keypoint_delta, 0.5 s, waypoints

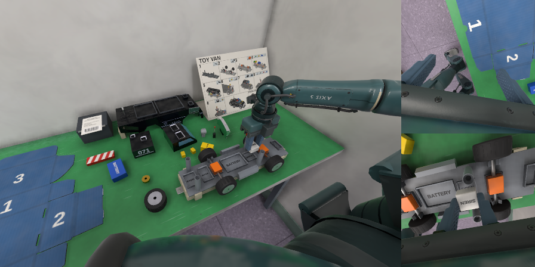R 185 414 389, 0 100 -1, 91 0 42, 33. L -456 319 2, 0 100 -1, 8 1 100, 110. Base. Head -25 43. Camera 517, 0 68 73, 100 0 0

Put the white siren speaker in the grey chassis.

R499514500530499514471499486 L500500500 B499500500
